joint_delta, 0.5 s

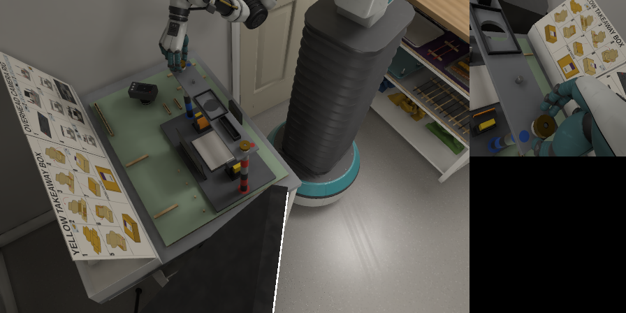R joints 42 20 92 34 -98 -15, 582 -309 1108, 0 1 -100, 92 38 1, 39, tips 15 20 124, 24 74 126, 7 74 125, -10 40 65, -21 40 58. Torso joints 447. Base. Camera 1110 427 1948, -38 -36 -85, -68 74 -1

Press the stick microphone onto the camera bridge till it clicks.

R547512521502438529505t500497500i500502500m500503500r500500501l500500501 B500500500
